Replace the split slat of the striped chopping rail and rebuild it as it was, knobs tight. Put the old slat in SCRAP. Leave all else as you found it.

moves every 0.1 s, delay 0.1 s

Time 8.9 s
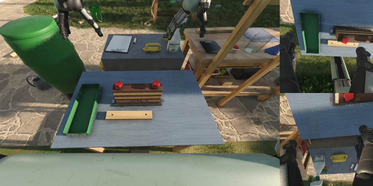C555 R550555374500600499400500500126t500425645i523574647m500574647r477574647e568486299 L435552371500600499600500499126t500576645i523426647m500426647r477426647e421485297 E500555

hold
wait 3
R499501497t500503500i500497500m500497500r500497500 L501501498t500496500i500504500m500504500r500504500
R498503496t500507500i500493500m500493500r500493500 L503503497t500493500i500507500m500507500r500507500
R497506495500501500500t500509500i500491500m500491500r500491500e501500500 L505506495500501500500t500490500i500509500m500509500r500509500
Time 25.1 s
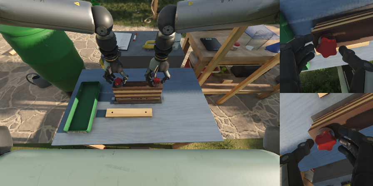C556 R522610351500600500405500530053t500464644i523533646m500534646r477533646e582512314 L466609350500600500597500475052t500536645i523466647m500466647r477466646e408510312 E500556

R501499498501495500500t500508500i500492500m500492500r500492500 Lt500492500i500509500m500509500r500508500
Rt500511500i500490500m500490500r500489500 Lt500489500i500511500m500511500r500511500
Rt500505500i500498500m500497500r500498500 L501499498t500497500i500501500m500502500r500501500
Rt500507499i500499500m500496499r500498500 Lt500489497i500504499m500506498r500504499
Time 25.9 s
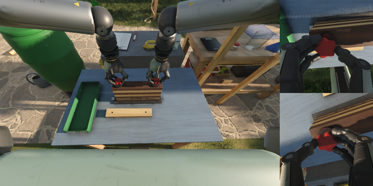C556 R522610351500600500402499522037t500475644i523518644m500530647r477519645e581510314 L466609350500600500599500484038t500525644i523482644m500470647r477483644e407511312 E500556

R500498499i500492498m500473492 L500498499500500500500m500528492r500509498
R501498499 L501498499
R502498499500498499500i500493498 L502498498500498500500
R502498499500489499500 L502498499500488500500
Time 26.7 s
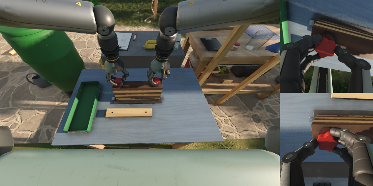C556 R523610351500600500402500480037t500476644i523516644m500530647r477518644e582508313 L467609350499600500596500528037t500525644i523482644m500470647r477483644e408512313 E500556

R500498500500448499500 L500498500500445499500e501499500
R499497500500448499500 L500498500500445500500
R499497500501449500500 L499498500500446500500e500499500
R498498500501449500500e494494499 L499498500501445499500
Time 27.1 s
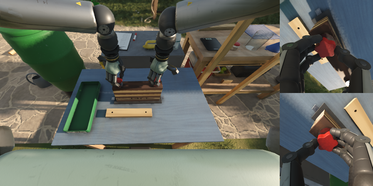C556 R523610351500600499445499417037t500475644i523516644m500530647r477518644e578504311 L467609350499600499544501590037t500524644i523482644m500470647r477483644e408514313 E500556

R498498499501450500500 L499498499501446500500e498502500
R498497499501449499500e497501501 L499498499501446500500e501498499
R497497498502449500500 L498498499501446500500
R498498498501450500500e498499501 L499498498500446500500e498503501
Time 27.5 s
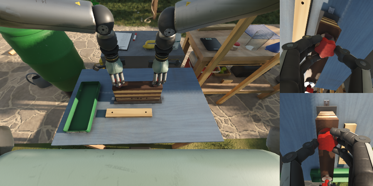C556 R523610351500600499518499402037t500475644i523516644m500530647r477518644e577502311 L466609350500600500464500593037t500524644i523482645m500470647r477483644e408513313 E500556

R497498497501449500500e498502502 L498498498500446499500e500497499
R497497496501449500500 L498498497501446500500
R498497496501449500500e500501501 L499497497501446501500e501500500
R498498496501449500500e500501501 L499498497500445500500e502497500
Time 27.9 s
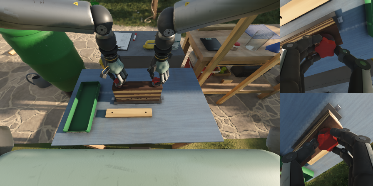C556 R522610351501600500581499442037t500475644i523516644m500530647r477518644e576501310 L466609350500600500407500537037t500525644i523483645m500470647r477483644e406514312 E500556

R498497495501449501500e501501500 L499498496500445500500
R499497495500449501500e501501500 L500498496500446500500e501501501
R499498495500448500500e499499500 L500498496500446500500e504498501
R500498494500449500500e501501501 L500498496500446501500e503502502
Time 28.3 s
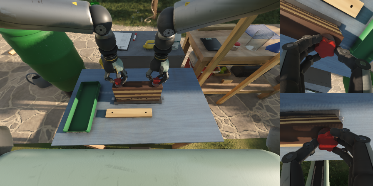C556 R522610351501600500599499515037t500475644i523516644m500530647r477518644e576501310 L466609349501600500410501457037t500524644i523482645m500470647r477483644e406513312 E500556

R500497494500448501500 L501499496500445500500e504499501
R501496495500448501500 L501498497500445500500t500473488i500511496m500528491r500510496e503499501
R501495495500453500500 L501496496500450500500
R501495495500472500500 L501496497500469500500
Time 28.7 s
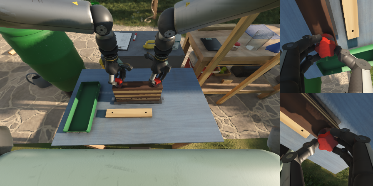C556 R522610350500600501560499580037t500476644i523516644m500530647r477518644e575499309 L466608349500600501470500405037t500524644i523482645m500470647r477483644e406512312 E500556

R501495496499490500500t500528489i500492497r500489497
L501499498500498500500
R501495496 L500499498
hold
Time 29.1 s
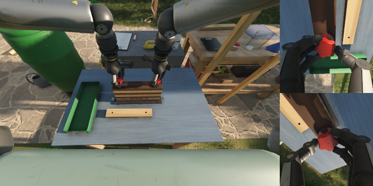C556 R522610350500600501545499589037t500476644i523517644m500530647r477519645e574498308 L467608349500600500488500401037t500524644i523482645m500470647r477484644e406514312 E500556

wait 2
Rt500526489
L501500499
hold
Rt500525489r500489496 L500499498
hold
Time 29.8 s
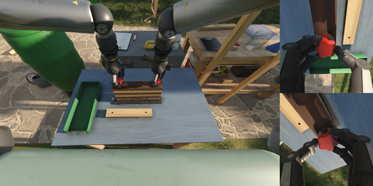C556 R522610350500600500545499589037t500476644i523517644m500531647r477519645e574498308 L467608349500600500488500401037t500524644i523482645m500470647r477484644e406514312 E500556

hold
R502496497t500513496i500496499m500486497r500495498
R502497497t500501500i500499500m500499500r500499500
R503497498t500499500i500501500m500501500r500501500
R503497499
R503498500t500500499i500501500m500500499r500501500
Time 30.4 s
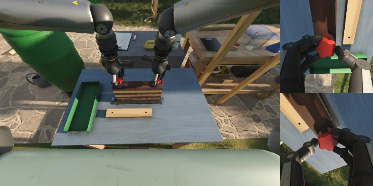C556 R522609350500600500545500589040t500474645i523518645m500532648r477520646e574498308 L466608349500600500488500401037t500524644i523482645m500470647r477484644e406514313 E500556

R503499500500503500500t500500499m500501500r500501500
R503499500500512500500t500496499i500505500m500504500r500505500 Lt500473489
R502499500500524500500t500492500i500512501m500507500r500512501
R501499499500537501500t500491500i500513502r500512501
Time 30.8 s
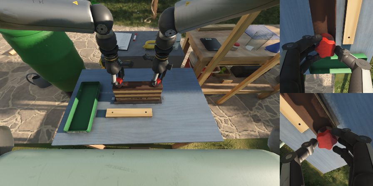C556 R523609351500600500552500585045t500471645i523520645m500534647r477521646e575498309 L466608349500600500488500401037t500524644i523482645m500470647r477484644e406514313 E500556

R501500498500546501500t500492500m500502500
R501500497500550500500t500497500i500506500
R500499497500551500500i500503500m500498500r500502500
R500499498500551500500t500501500m500497499
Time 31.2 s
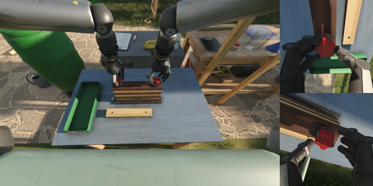C556 R523609351500600500593500537057t500463645i523532647m500538647r477533647e579503311 L466608349500600500488500401037t500525644i523482645m500470647r477484644e406514313 E500556

R500499498500551500500m500497499e503510504
R500499498500551500500m500497500
R500499497500552501500
R500499498500550501500
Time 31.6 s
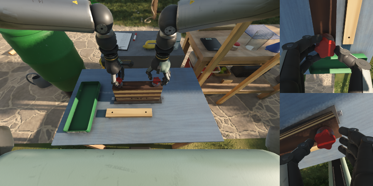C556 R523609351500600501595500470054t500464645i523534647m500535646r477533647e581507312 L466608349500600500488500401037t500525644i523482645m500470647r477484644e406514313 E500556

R500500498499550500500e501509505
R499500498499551500500
R498499498500548500500t500502500i500498500m500498500r500498500
R500499499500530500500t500505500i500495500m500495500r500495500
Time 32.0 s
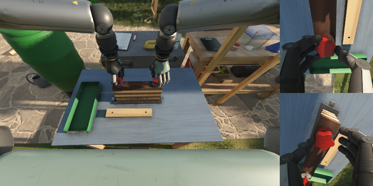C556 R522609350500600500539500408052t500464645i523534647m500534647r477534647e583512314 L466608349500600500488500401037t500525644i523482645m500470647r477484644e406514313 E500556

R500499500500510500500t500508500i500491500m500491500r500492500
Rt500511500i500489500m500489500r500489500
Rt500511500i500495500m500494500r500495500
Rt500499500i500495500m500500499r500495500
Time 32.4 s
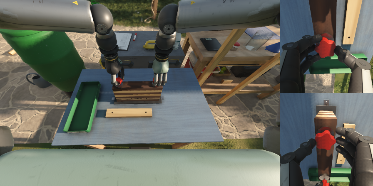C556 R522609350500600500513500401040t500469645i523526647m500527647r477526647e583514315 L466608349500600500488500401037t500525644i523482645m500470647r477484644e406514313 E500556

Rt500506498i500498499m500494498r500498499
Rt500519493i500492497m500487496r500492497
Rt500531487i500486495m500482495r500487495
Rt500533486i500486496m500480494r500487496 Lt500474490m500529490
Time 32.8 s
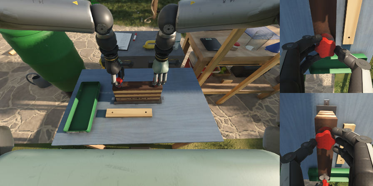C556 R522609351500600500513500401038t500471645i523519645m500527647r477519645e583514315 L466608349500600500488500401037t500525644i523482645m500470647r477484644e406514313 E500556

Ri500490497m500477493r500490497
R500498498m500476493r500492498
hold
R500498500
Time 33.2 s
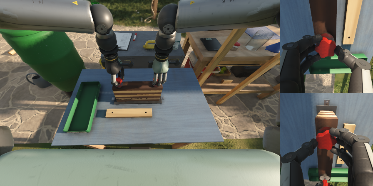C556 R522609351500600500513500401037t500473644i523515644m500528647r477515644e583514315 L466608349500600500488500401037t500525644i523483645m500470647r477484644e406514313 E500556

R500498501501498500500
R500498500501488500500
R499498500501476500500
R499498500501463500500e494491498
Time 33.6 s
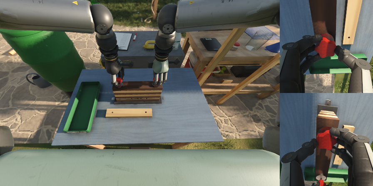C556 R522609351500600500525500403037t500474644i523515644m500529647r477515644e583513315 L466608349500600501488500401037t500525644i523483645m500470647r477484644e406514313 E500556

R499498499501454500500
R498498499501450500500
R498498498501448500500
R498498498501448501500i500490496r500491496e494488495
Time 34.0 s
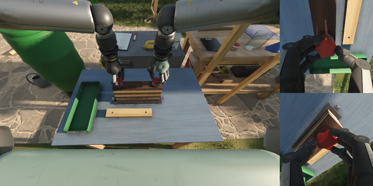C556 R522609351501600500581499442037t500474644i523515644m500529647r477516644e580510314 L466608349500600500488500401037t500525644i523483644m500470647r477484644e406514313 E500556

R498498497501449501500
R498498497501448500500
R498498496500448500500
R498498496500449501500
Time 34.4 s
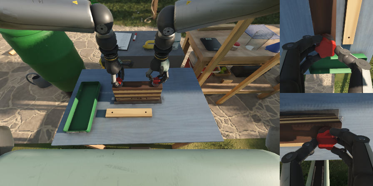C556 R522609351501600500599499516037t500474644i523516644m500529647r477516644e578504312 L466608349500600500488500401037t500525644i523483644m500470647r477484644e406514313 E500556

R499498496500449501500
R499497496500448500500e491487494
R499496496500452500500
R499497496500470500500t500528488i500489496m500474492r500489496
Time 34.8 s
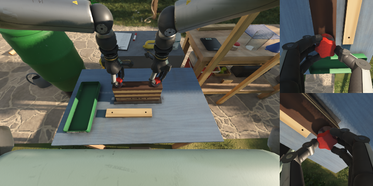C556 R522608351500600501560499580037t500475644i523516644m500529647r477516644e575499309 L466608349500600500488500401037t500525644i523483644m500470647r477484644e406514313 E500556

hold
hold
hold
hold
R501499499
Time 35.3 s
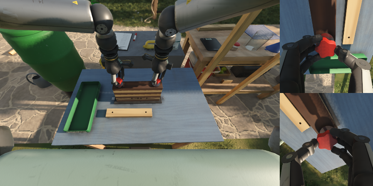C556 R522608350500600501545499589037t500475644i523516644m500529647r477516644e574497308 L466608349500600500488500401037t500525644i523483644m500470647r477484644e406514313 E500556

R501500500
R501500501
R501500500
hold
hold
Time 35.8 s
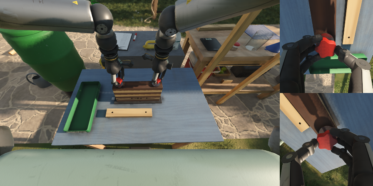C556 R522608351500600501545499589037t500475644i523516644m500529647r477516644e575497308 L466608349500600500488500401037t500525644i523483644m500470647r477484644e406514313 E500556

R501495499 L501495499
R501491499 L500490499500501500500
R504491499500504500500 L498489502500505500500
R508493498500508500500 L496492505500510500500e502493498
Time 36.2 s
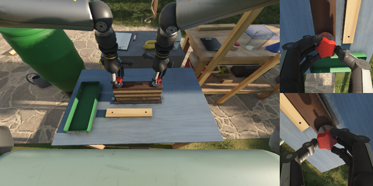C556 R523606351500600501546499589037t500475644i523516644m500529647r477516644e575496307 L466605349500600500486500401037t500525644i523483644m500470647r477484644e406513313 E500556

R514495499500513500500 L493496509500516500500e503494498
R520497500500518500500 L491498513500522500500e503496499
R525499500500523500500e523510499 L487499517500529500500e503497500
R529499500500528501500e529515500 L485499521501535500500e504497500
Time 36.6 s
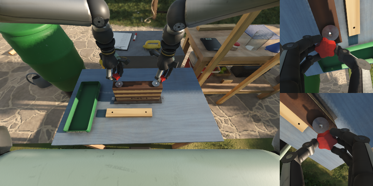C556 R529604351500600501565499576037t500475644i523516644m500529647r477516644e580496306 L463604355500600500460500409037t500525644i523483644m500470647r477484644e407510312 E500556

R535500500499533501500e536522499 L482499524501540500500e506496501
R538500500499535500500e534521497 L482499524501542501500e509496502
R538502501500535500500 L481499525500543501500e511497503
R535504500500533500500t500528489i500488495 L481500525500542500500e510501505
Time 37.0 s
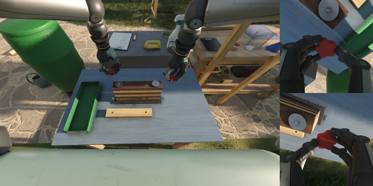C556 R545604351499600500594501535037t500475644i523516644m500529647r477516644e595504304 L455604365500600500415500448037t500525644i523483644m500470647r477484644e408508311 E500556

R531512500500529499500 L482504523501539500500e508507507
R524520500500524499500 L484511519501535500500e506514509
R518529500500518500500 L487524515501527501500e504522512
R512536500500512500500e509528508 L491534511501519501500e502529514
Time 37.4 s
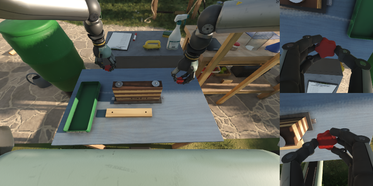C556 R556610352500600500600500498037t500474644i523516644m500529647r477516644e604510302 L448606375500600500400500496037t500525644i523483644m500470647r477484644e410511314 E500556

R507541500500507500500e506533512 L496543505500511500500e501534513
R503544499 L498547502500505500500e500537512
R500545499501501500500 L498549499e500540511
R499544499e499535512 L499549498e504537509
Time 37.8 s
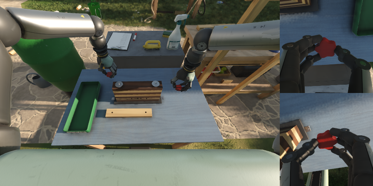C556 R560631352500600500599500485037t500474644i523516644m500529647r477516644e607522305 L446627378500600500401500516037t500525644i523483644m500470647r477484644e410524318 E500556

R499541498e499535510 L499547498e506530507
R501537499 L500542498
R500528499 L501533499
R499520499t500521492i500491496m500480494r500492497 L500523499t500480493i500508497m500522493r500507497
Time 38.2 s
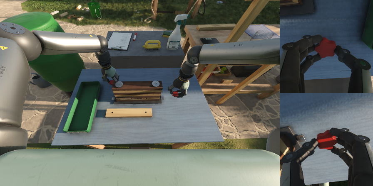C556 R560648352500600500599500484037t500474644i523516644m500529647r477516644e607535309 L446647378500600500401500515037t500525644i523483644m500470647r477484644e411538321 E500556

R500512499t500507498i500497499m500493499r500497499 L499514498t500493498i500503499m500508498r500503499
R500506499t500499500i500501500m500501500r500501500 L499508498t500501500i500499500m500499500r500499500
R500503498
Ri500501500m500501500r500501500 L500500499500501500500i500499500m500499500r500499500
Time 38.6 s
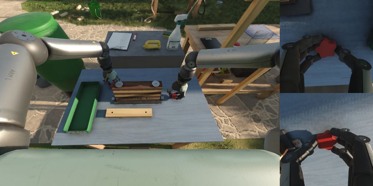C556 R560653352500600500599500485040t500472644i523517644m500530647r477517644e606539310 L446653378500600500401500515040t500527644i523482645m500469647r477483644e413543322 E500556

Rt500500499i500501500m500501500r500501500 Lt500500499i500499500m500499500r500499500
Rt500498500i500503500m500503500r500503500 Lt500502500i500497500m500497500r500497500
Rt500493500i500511501m500506499r500511501 Lt500507500i500489501m500494500r500488501
Rt500489501i500517502m500507500r500515502 L500499498t500511501i500484502m500493500r500484502
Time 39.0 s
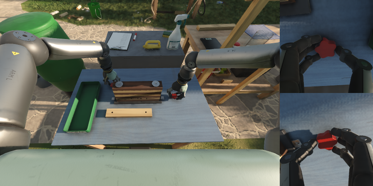C556 R560654352500600500599500485043t500471644i523518644m500532647r477518644e606539310 L446653378500600500401500516043t500528644i523481645m500467647r477482644e413543322 E500556

Rt500492501i500514502m500504500r500513502 Lt500508501m500496500
R499496499t500499501i500505501m500498500r500505501 L500497499i500493501m500499500
R499491499t500498500i500504500m500500499r500505500 L499492499t500501500m500501500
R499483499t500495500i500506500m500504499r500507500 L498485498m500502500
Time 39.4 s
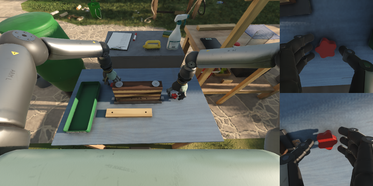C556 R560653352500600500599500485055t500464645i523533646m500536647r477532646e606539310 L446653378500600500401500516057t500537645i523466647m500462647r477466646e413543322 E500556

R500473499i500507500r500507500 L496477495m500503500
R500462499m500503500 L491471489
R499452498 L482469479
R498447498500501500500 L476470472r500499501e466477481
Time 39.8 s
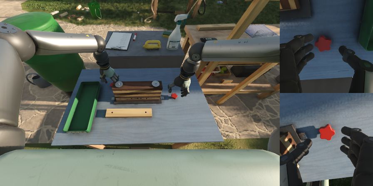C556 R560642352499600500599501485063t500459645i523539646m500540646r477539646e608533307 L444644376500600500401500516055t500537645i523466647m500464647r477466646e408537320 E500556

R494445498500503500500 L473469469e465479478
R489449498499506499500 L473469469i500499500e467480476
R481459499499512499500 L473469470e470482475
R470470499499518500500e478481508 L473470471e471484473
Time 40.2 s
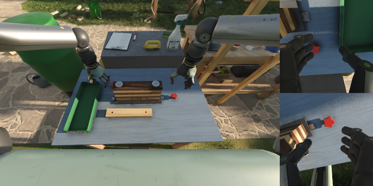C556 R557617352500600501597500477064t500459645i523540646m500540646r477539646e609522304 L432629362500600501401500516054t500537645i523465647m500465647r477465647e392527310 E500556

R460483498499524500500e470481513 L474469470
R454492497500528500500e466489517 L473469469
R451497497500529500500e465500520 L473469469
R451499498500530501500e461497518 L474469469
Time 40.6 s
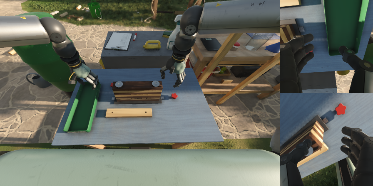C556 R539610351500600500582500443064t500459645i523540646m500540646r477539646e598515309 L420616349500600501401500516054t500537645i523465647m500465647r477465647e378521296 E500556

R452500498500531501500e459496516 L475469470
R452499497500531500500e460502515 L476470471
R450500497500531501500e458503514 L478473474e487493471
R453500498500530501500e458499509 L483479479e492492478
